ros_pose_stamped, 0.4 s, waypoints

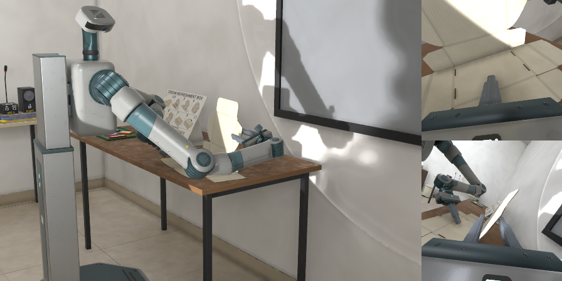R 654 -164 172, -11 99 5, 94 8 34, 44. L 506 16 19, 79 -21 -57, -26 -97 0, 0. Base. Camera -464 -2239 652, 42 88 -21, 90 -43 0
right_pose: {position: {x: 0.6541, y: -0.1643, z: 0.1721}, orientation: {x: -0.365, y: -0.584, z: -0.571, w: 0.447}}
right_gripper: {position: 0.0435}
left_pose: {position: {x: 0.5056, y: 0.0158, z: 0.0194}, orientation: {x: 0.878, y: -0.114, z: 0.460, w: 0.062}}
left_gripper: {position: 0.0000}
base: {forward: 0.0000, left: 0.0000, turn_left: 0.000}

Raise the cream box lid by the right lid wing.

right_pose: {position: {x: 0.7190, y: -0.2072, z: 0.1795}, orientation: {x: -0.478, y: -0.575, z: -0.518, w: 0.415}}
left_pose: {position: {x: 0.5104, y: 0.0180, z: 0.0267}, orientation: {x: 0.915, y: -0.097, z: 0.373, w: 0.116}}
